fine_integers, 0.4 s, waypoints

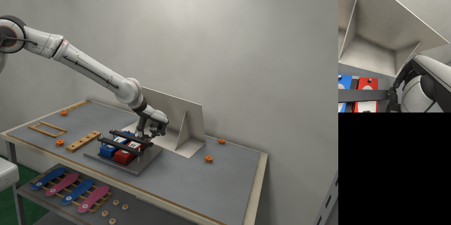R 581 -452 104, 2 -1 -100, 88 -48 2, 5, tips 24 47 154, 25 83 157, 9 62 95, -14 59 85, -30 57 77. Base. Camera -339 -911 683, 85 36 -39, 43 -90 11
58069,-45218,10448,26872,15930,197,453,2421,4677,15415,2532,8345,15709,903,6174,9545,-1394,5883,8524,-3046,5730,7712,0,0,0

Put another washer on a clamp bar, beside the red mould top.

58071,-45166,9595,26875,15931,194,119,2438,4943,15299,2563,8090,15577,900,6187,9578,-1403,5876,8530,-2988,5738,7726,-4,-24,0
